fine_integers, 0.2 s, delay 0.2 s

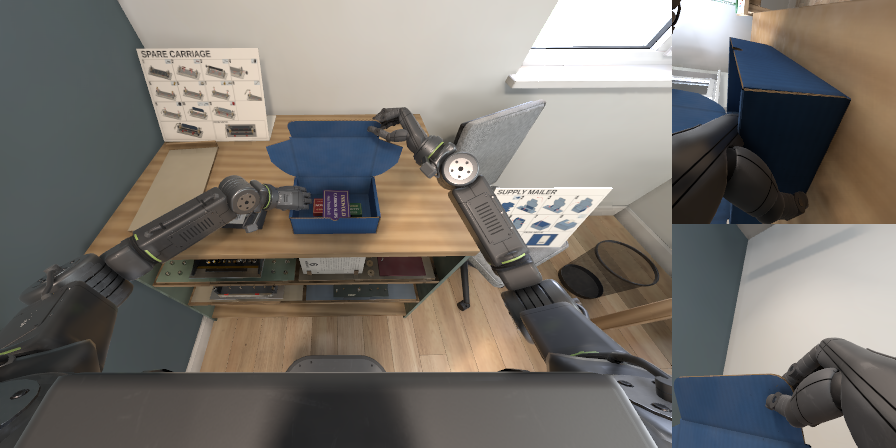R 584 -83 1062, 35 89 -29, 62 2 79, 0, tips 17 36 103, 19 46 107, 4 42 103, -10 37 102, -23 39 92. L 558 116 827, 60 0 -80, -1 100 -1, 32, tips 13 -17 104, 17 -62 105, 4 -62 105, -11 -62 103, -23 -63 92. Base. Head 0 54. Camera 120 -1 1340, 58 0 -81, 0 -100 0
58414,-8291,106209,-11436,-21406,-17801,0,1702,3621,10336,1857,4630,10668,419,4209,10312,-1013,3690,10150,-2348,3949,9157,55809,11625,82726,-91,24986,-39,3207,1267,-1707,10410,1718,-6154,10534,352,-6193,10547,-1075,-6238,10255,-2279,-6344,9187,0,0,0,-13,9505

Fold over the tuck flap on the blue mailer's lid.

58856,-8189,103272,-8035,-22634,-21038,0,1853,7104,8009,1422,1799,9156,429,3469,9948,-913,3309,9952,-2349,3938,9156,55947,11740,82098,-69,24794,9,3233,1278,-1684,10413,1715,-6160,10532,352,-6202,10552,-1077,-6225,10254,-2283,-6327,9188,-1,2,1,-12,9487
